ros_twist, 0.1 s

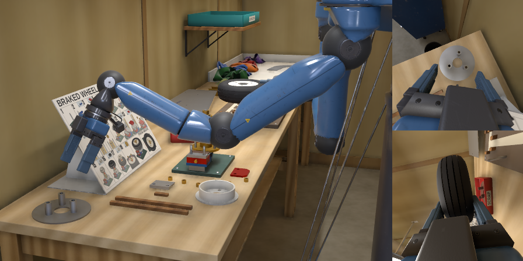R 334 -492 162, 100 5 0, 0 0 -100, 68. L 743 348 127, 34 40 -85, 77 -64 0, 92. Camera 179 1456 556, 21 -94 -28, -98 -21 -1

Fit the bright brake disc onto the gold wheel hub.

right_twist: {linear: {x: 0.000, y: 0.000, z: 0.000}, angular: {x: 0.00, y: 0.00, z: 0.00}}
right_gripper: {position: 0.058}
left_twist: {linear: {x: 0.005, y: 0.005, z: -0.128}, angular: {x: -0.01, y: 0.02, z: 0.23}}
left_gripper: {position: 0.092}
